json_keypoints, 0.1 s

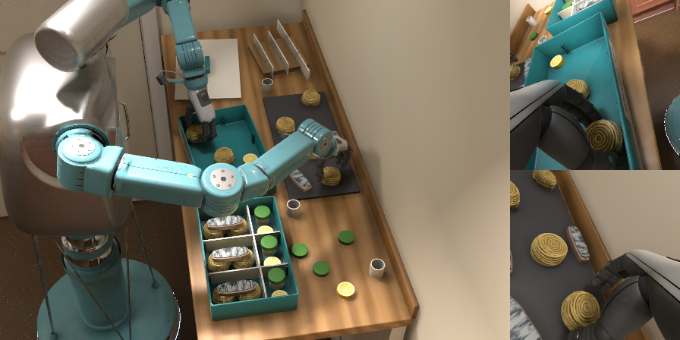R 674 -88 52, 0 0 -100, 79 62 0, 66, tips 15 6 124, 21 87 125, 4 88 125. L 341 116 47, -22 15 -96, -52 82 24, 45, tips 16 -15 125, 21 -75 125, 4 -75 125. Base. Camera 273 -1357 1386, 11 69 -71, 99 -15 0
{"right": {"points": [674.6, -88.3, 171.8, 640.4, -114.8, 51.8, 708.2, -61.6, 51.7], "thumb": [15.2, 6.5, 124.5], "index": [21.2, 87.4, 125.5], "middle": [3.6, 87.9, 125.2]}, "left": {"points": [367.3, 98.1, 162.4, 323.7, 142.5, 54.7, 357.8, 89.0, 38.7], "thumb": [15.5, -14.9, 124.5], "index": [21.0, -75.4, 125.0], "middle": [3.7, -75.3, 125.5]}, "base": [0.0, 0.0, 0.000]}

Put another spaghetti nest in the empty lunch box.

{"right": {"points": [674.6, -88.2, 166.4, 640.4, -114.6, 46.5, 708.3, -61.5, 46.4], "thumb": [15.2, 6.2, 124.5], "index": [21.1, 86.9, 125.4], "middle": [3.7, 88.2, 125.2]}, "left": {"points": [367.2, 97.0, 158.2, 327.4, 135.3, 48.7, 353.7, 94.0, 36.4], "thumb": [16.3, -24.8, 123.3], "index": [20.8, -69.8, 124.1], "middle": [3.8, -70.6, 124.5]}}
